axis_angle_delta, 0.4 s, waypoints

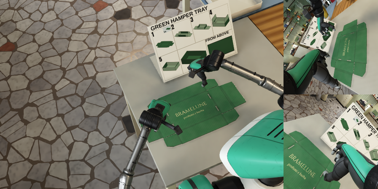R 627 -62 139, -10 -1 -99, 97 20 -10, 42, tips 15 7 121, 15 84 118, 6 43 74, -10 40 66, -21 39 60. L 495 167 171, 18 9 -98, -68 73 -5, 68, tips 15 10 124, 15 -103 125, 6 -43 74, -10 -40 66, -22 -39 60. Base. Camera -138 341 1327, 55 -10 -83, -35 -93 -12

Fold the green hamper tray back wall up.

right position: 3.5 1.5 -2.7; rotation: -0.22 0.98 0.01 2.0; gripper: 3.1; thumb: 0.0 0.8 -1.4; index: 0.0 -0.8 -1.0; middle: 0.0 0.0 0.0; ring: 0.0 0.0 0.0; little: 0.0 0.0 0.0
left position: 2.5 -5.5 -2.9; rotation: 0.20 -0.16 -0.97 18.2; gripper: 6.7; thumb: 0.0 -0.1 0.0; index: 0.0 0.1 0.0; middle: 0.0 0.0 0.0; little: 0.0 0.0 0.1
base: 0.0 0.0 0.0
